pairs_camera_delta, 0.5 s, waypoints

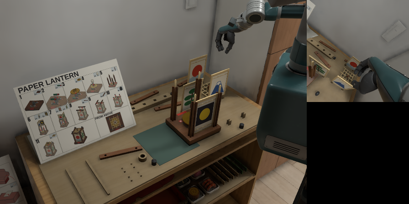R 304 -227 1328, -2 81 59, -60 -48 64, 17, tips 15 31 124, 24 63 125, 7 63 125, -10 40 66, -21 39 59. Base. Camera 881, 0 -82 -58

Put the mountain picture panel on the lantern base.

position x=+0 y=+0 z=+0 rotation rx=+0.0 ry=-0.4 rz=-0.3 grip=+1 thumb thumb_x=+0 thumb_y=+0 thumb_z=+1 index index_x=+0 index_y=+0 index_z=+0 middle middle_x=+0 middle_y=-1 middle_z=+0 ring ring_x=+0 ring_y=-1 ring_z=-1 little little_x=+0 little_y=+0 little_z=+0 | base forward=+1 left=-25 turn_left=+0.3
